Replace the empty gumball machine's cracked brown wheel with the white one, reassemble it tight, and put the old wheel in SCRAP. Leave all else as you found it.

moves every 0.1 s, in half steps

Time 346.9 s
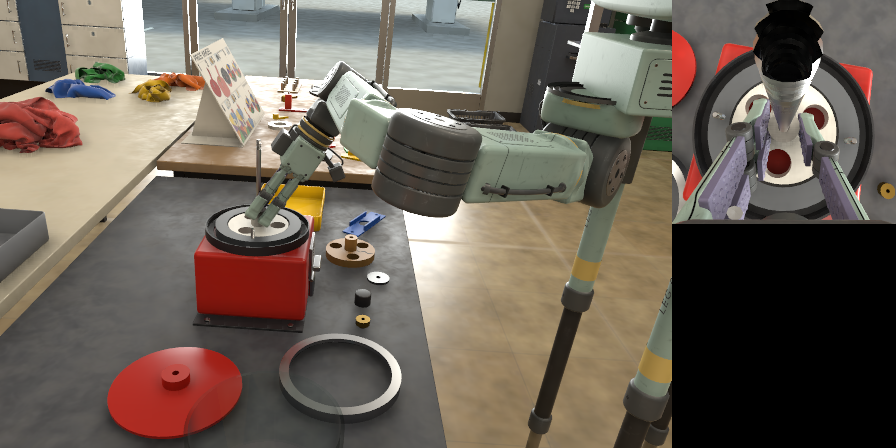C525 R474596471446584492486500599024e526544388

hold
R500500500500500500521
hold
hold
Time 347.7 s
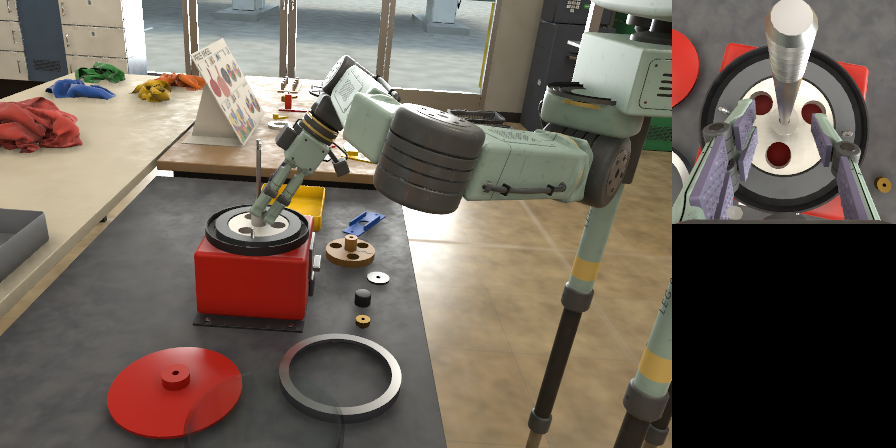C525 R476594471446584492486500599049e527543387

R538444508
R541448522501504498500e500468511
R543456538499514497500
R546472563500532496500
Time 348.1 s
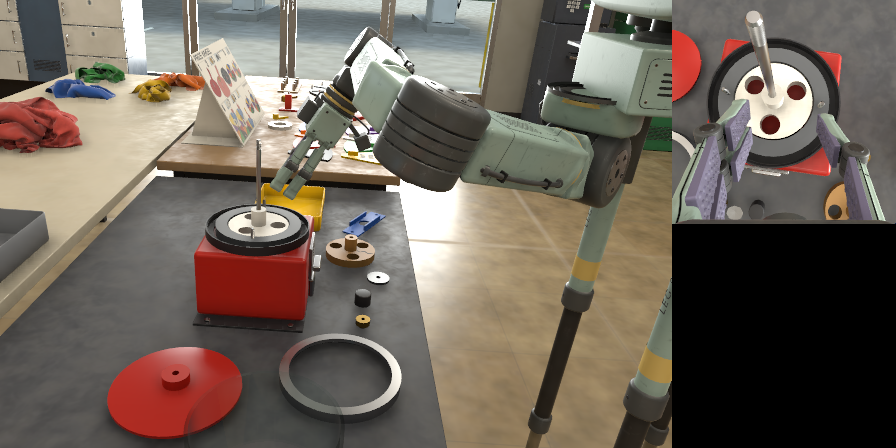C525 R486582477446584496492500600058e527538389

R547486583500550494500
R545502588499564491500e477522521
R541514582497572490500e482528514
R538522579497576490500e481538510
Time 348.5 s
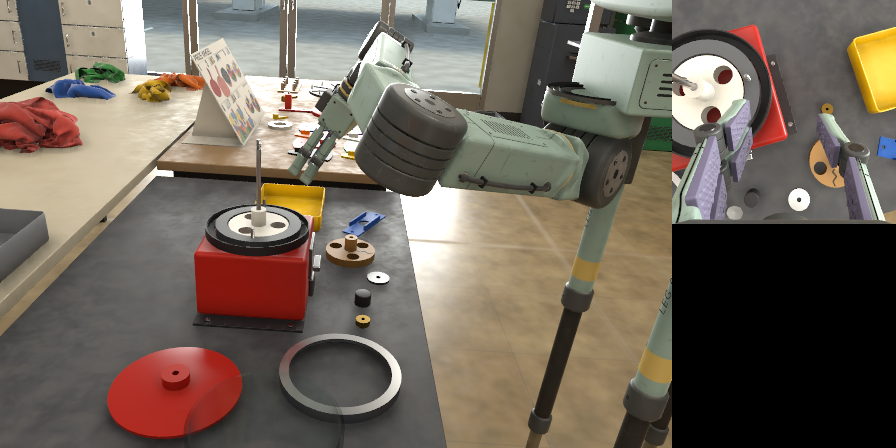C525 R494583493453587515531501595058e522541394

R538528575497576490500
R535532571495576492500
R535536569495576492500
R534538569492576493500e470540540
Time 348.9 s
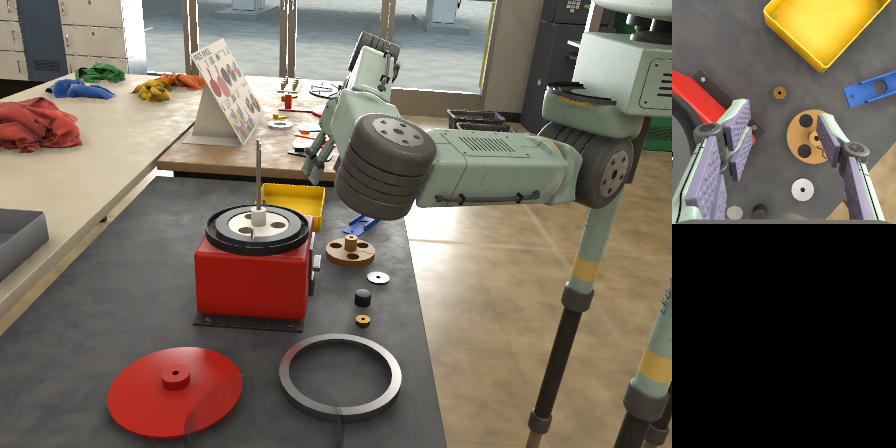C525 R501589508472590532576500565058e517550399

R534540567491576495500e469536548
R535540565491576496500e468530554
R535542565493576497500e469528563
R534544562492576499500
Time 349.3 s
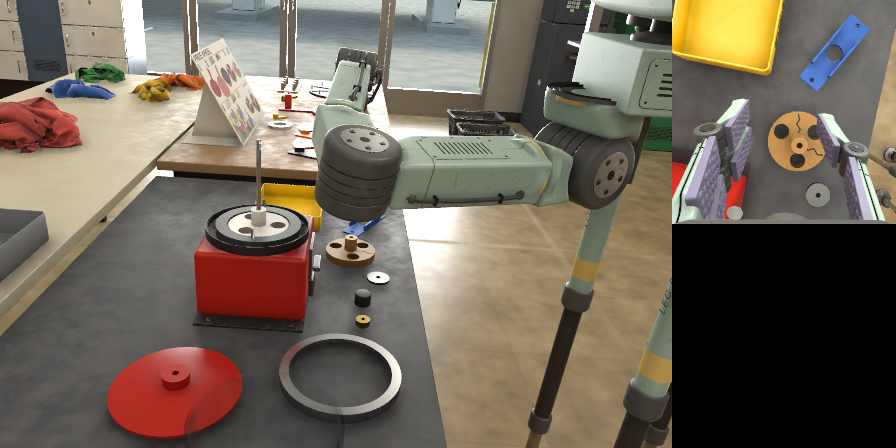C525 R510599523497594535600500508058e510557411

R532546562491576501500
R535554565490574503500
R537564570490570503500
R533568564494554504500e485526584
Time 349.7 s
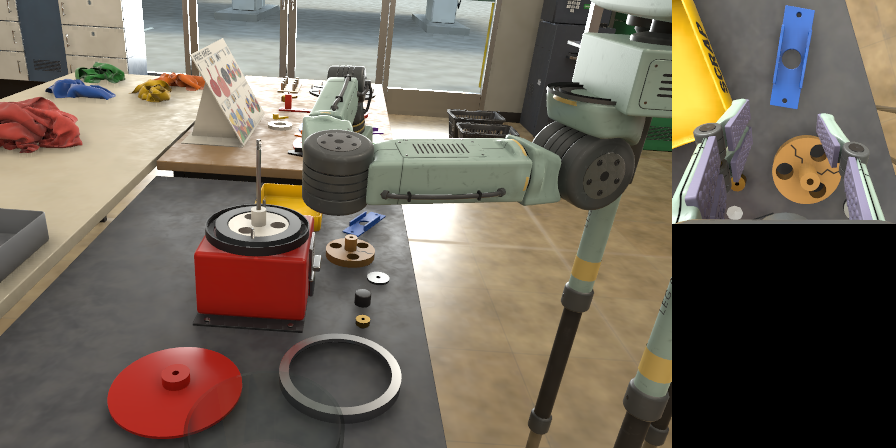C525 R517611537513596526591499458058e505563429

R525566551497534503500e492524559
R518552531499516502500e497520535
R511540517e499516519
R502520507
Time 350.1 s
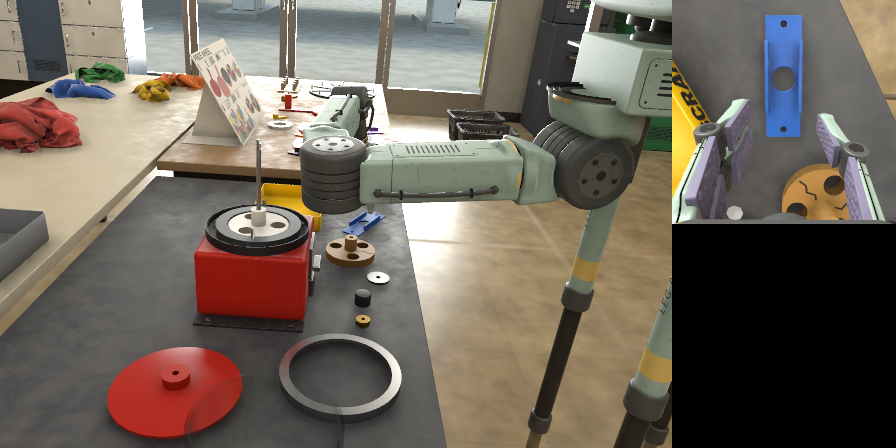C525 R521621543514596523586500448058e504567439

hold
hold
hold
R501512503
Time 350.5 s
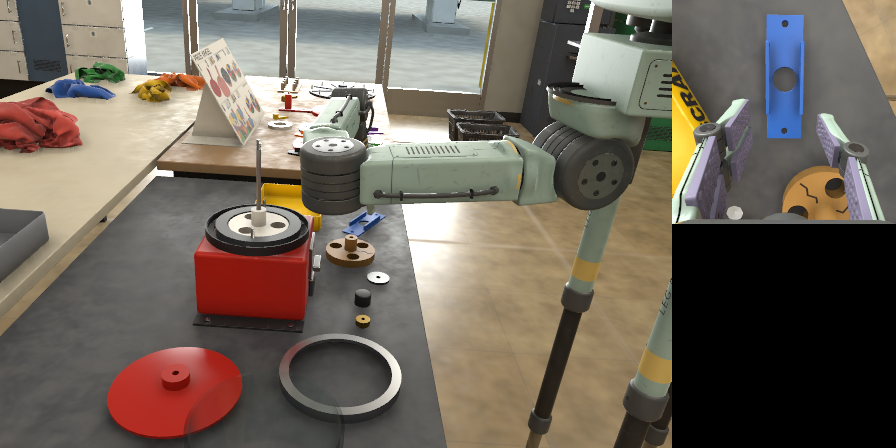C525 R520621543514596524586500448058e504568439

R504526506
R507538509
R507540509
R505534508
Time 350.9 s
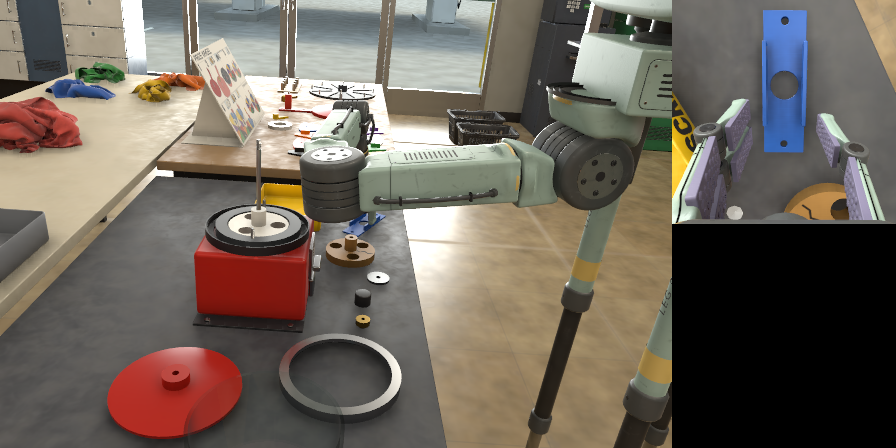C525 R522629545514596524586500449058e504572440

R503524508
R502518505
R503514503500500500460
R502508501500500500460
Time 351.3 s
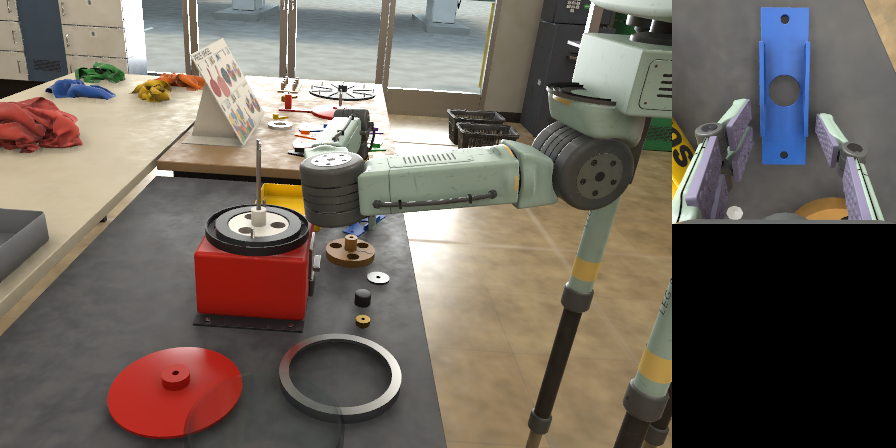C525 R522633546514596524586500448054e504574442

R500504500500500500460
R500500500500500500460
R500500500500500500460
R500500500500500500490
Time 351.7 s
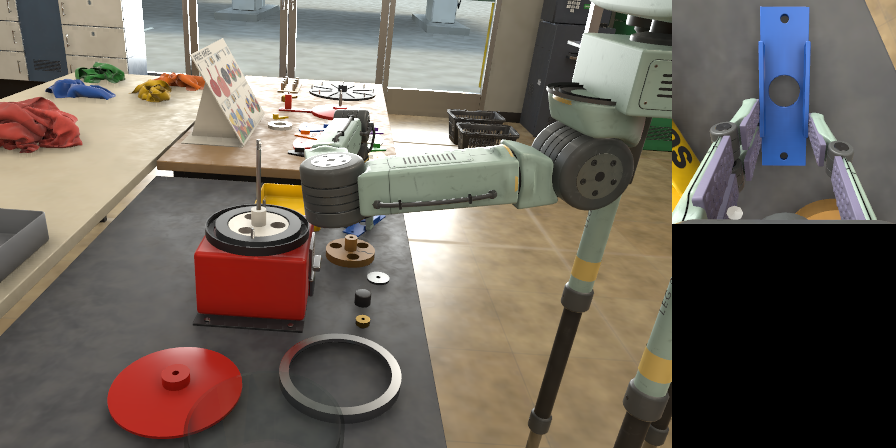C525 R522633546514596524586500448041e504574442

R500500500500500500490
R500500500500500500490
hold
hold
hold
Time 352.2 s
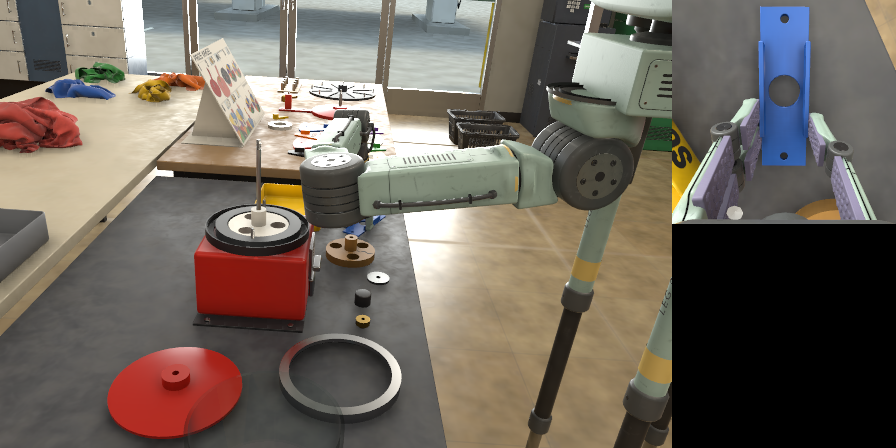C525 R522633546514596524586500448041e504574442

R500484500
R498464499e497478497
R493436491e495458490
R487414478500498500500
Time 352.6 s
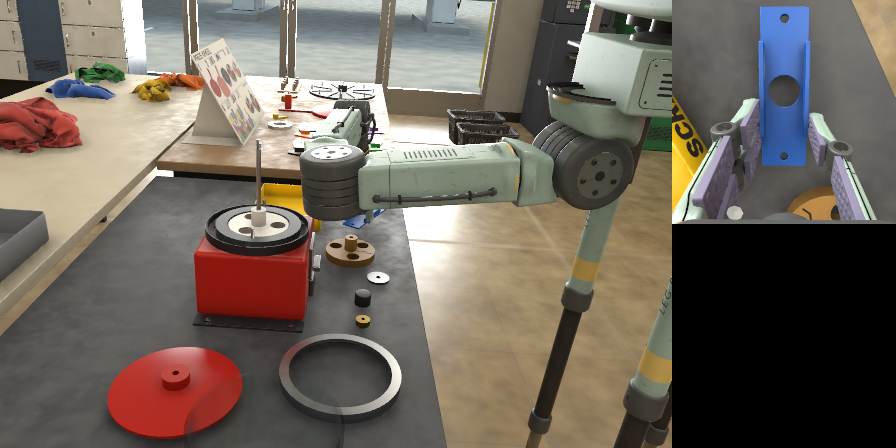C525 R522626545514596524586500449041e504570441

R476400461500494500500
R468398445500492500500
R459398433500488500500e509450437
R459404428498486499500e513450434
